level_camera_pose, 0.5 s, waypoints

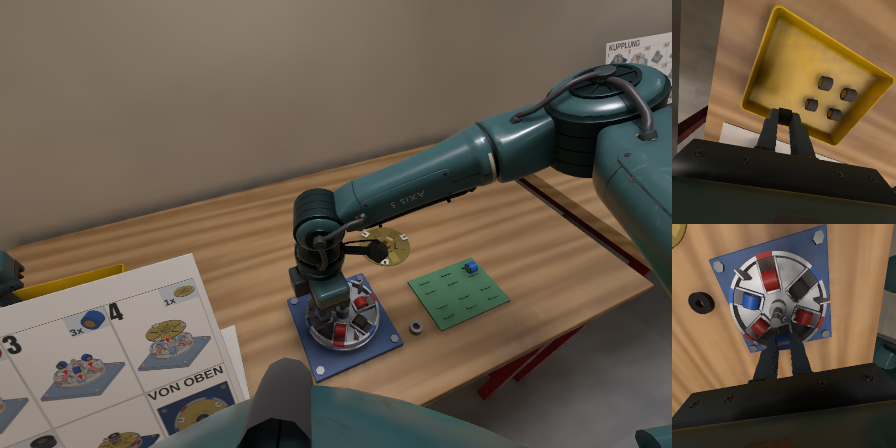R -23 480 277, -1 100 0, 39 0 -92, 17. L -530 477 254, -1 100 0, 83 0 55, 17. Base. Head -8 45. Camera 565, 0 71 70, 100 0 0
R494620319499600500539500408017 L368619313499600500583500555017 B500500500 E500500

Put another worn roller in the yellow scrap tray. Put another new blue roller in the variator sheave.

R494620319499600500539500408000 L367623313499600501583500556000
